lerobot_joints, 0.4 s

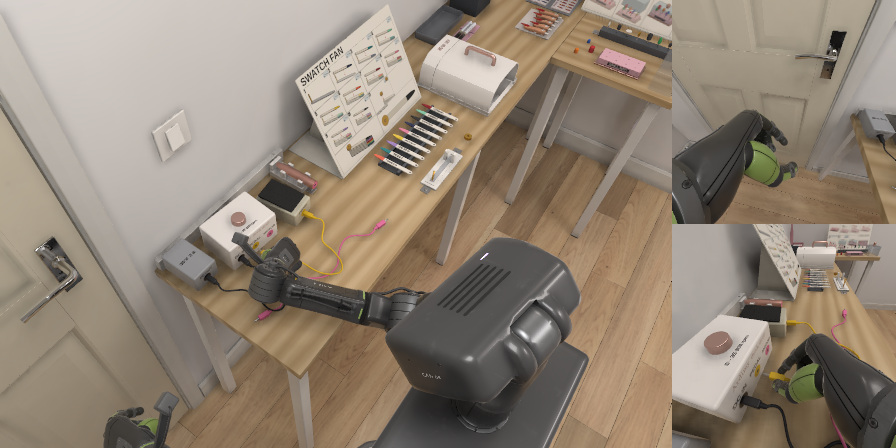R joints 29 3 -28 81 -35 -97 128, 582 -213 37, 60 -8 -80, -13 -99 0, 1, tips 16 35 125, 16 57 125, 7 45 63, -10 43 56, -22 41 51. L joints 25 65 -31 133 36 -66 98, 460 222 183, 28 -53 -80, -88 -48 0, 17, tips 15 -24 124, 15 -69 126, 6 -44 74, -10 -40 66, -21 -39 59. Torso joints 419. Base. Camera 38 284 1119, 35 -49 -80, -81 -59 1
{"right_j1.pos": 28.7, "right_j2.pos": 2.7, "right_j3.pos": -27.9, "right_j4.pos": 80.6, "right_j5.pos": -35.2, "right_j6.pos": -96.7, "right_j7.pos": 127.9, "right_grip.pos": 1, "right_thumb_x.pos": 16.3, "right_thumb_y.pos": 34.6, "right_thumb_z.pos": 124.8, "right_index_x.pos": 16.4, "right_index_y.pos": 57.1, "right_index_z.pos": 125.5, "right_middle_x.pos": 6.8, "right_middle_y.pos": 44.8, "right_middle_z.pos": 63.0, "right_ring_x.pos": -10.5, "right_ring_y.pos": 43.1, "right_ring_z.pos": 56.0, "right_little_x.pos": -21.9, "right_little_y.pos": 41.5, "right_little_z.pos": 51.1, "left_j1.pos": 25.0, "left_j2.pos": 64.7, "left_j3.pos": -31.0, "left_j4.pos": 133.0, "left_j5.pos": 35.8, "left_j6.pos": -65.8, "left_j7.pos": 97.8, "left_grip.pos": 18, "left_thumb_x.pos": 15.3, "left_thumb_y.pos": -24.2, "left_thumb_z.pos": 124.3, "left_index_x.pos": 15.4, "left_index_y.pos": -68.8, "left_index_z.pos": 125.8, "left_middle_x.pos": 5.8, "left_middle_y.pos": -43.5, "left_middle_z.pos": 74.1, "left_ring_x.pos": -10.2, "left_ring_y.pos": -40.0, "left_ring_z.pos": 65.9, "left_little_x.pos": -21.3, "left_little_y.pos": -39.2, "left_little_z.pos": 59.2, "t1.pos": 419.2, "forward.pos": 0.0, "left.pos": 0.0, "turn_left.pos": 0.0}

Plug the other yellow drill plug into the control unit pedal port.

{"right_j1.pos": 30.4, "right_j2.pos": 1.6, "right_j3.pos": -27.4, "right_j4.pos": 77.4, "right_j5.pos": -35.9, "right_j6.pos": -97.1, "right_j7.pos": 129.3, "right_grip.pos": 0, "right_thumb_x.pos": 18.3, "right_thumb_y.pos": 42.6, "right_thumb_z.pos": 121.8, "right_index_x.pos": 17.6, "right_index_y.pos": 48.9, "right_index_z.pos": 122.7, "right_middle_x.pos": 6.8, "right_middle_y.pos": 44.8, "right_middle_z.pos": 64.0, "right_ring_x.pos": -10.5, "right_ring_y.pos": 43.0, "right_ring_z.pos": 57.0, "right_little_x.pos": -21.2, "right_little_y.pos": 40.7, "right_little_z.pos": 51.2, "left_j1.pos": 25.0, "left_j2.pos": 64.7, "left_j3.pos": -31.0, "left_j4.pos": 133.0, "left_j5.pos": 35.8, "left_j6.pos": -65.8, "left_j7.pos": 97.8, "left_grip.pos": 18, "left_thumb_x.pos": 15.4, "left_thumb_y.pos": -24.0, "left_thumb_z.pos": 124.3, "left_index_x.pos": 15.2, "left_index_y.pos": -68.8, "left_index_z.pos": 125.7, "left_middle_x.pos": 5.7, "left_middle_y.pos": -43.5, "left_middle_z.pos": 74.2, "left_ring_x.pos": -10.4, "left_ring_y.pos": -40.1, "left_ring_z.pos": 65.4, "left_little_x.pos": -21.5, "left_little_y.pos": -39.2, "left_little_z.pos": 58.6, "t1.pos": 419.2, "forward.pos": 0.0, "left.pos": -0.1, "turn_left.pos": 0.0}
